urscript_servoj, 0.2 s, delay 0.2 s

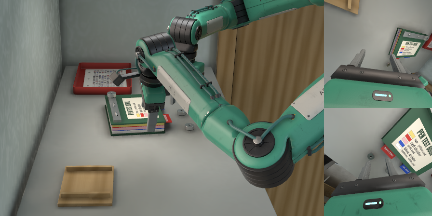R joints 59 40 -73 110 66 -94 -1, 521 -162 83, 1 0 -100, 92 -39 1, 45. L joints 51 23 -54 96 62 -88 70, 605 30 122, 9 -37 -93, 22 -90 38, 75. Torso joints 708. Base. Camera 538 1274 668, 2 -92 -39, -100 -4 3
servoj([1.0231, 0.6929, -1.2764, 1.9163, 1.1460, -1.6378, -0.0244]) # right
rq_move(151) # right
servoj([0.8876, 0.3968, -0.9400, 1.6751, 1.0845, -1.5290, 1.2234]) # left
rq_move(81) # left
set_torso([0.708])
set_base([0.000, 0.000, 0.0000])

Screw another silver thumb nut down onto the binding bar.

servoj([1.0453, 0.6924, -1.4118, 1.9438, 1.1246, -1.5426, -0.6274]) # right
servoj([0.8870, 0.3966, -0.9404, 1.6741, 1.0840, -1.5282, 1.2227]) # left
set_base([0.000, 0.000, 0.0003])
